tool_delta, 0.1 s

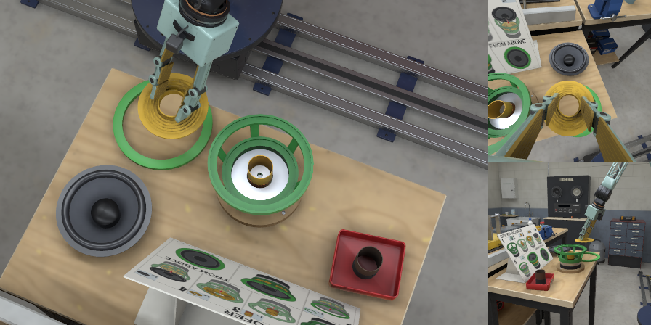R -151 1478 692, -30 90 -31, -72 -1 69, 58. Camera 1661, 0 94 35, 100 0 0

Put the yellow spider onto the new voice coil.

R502452479502498496491
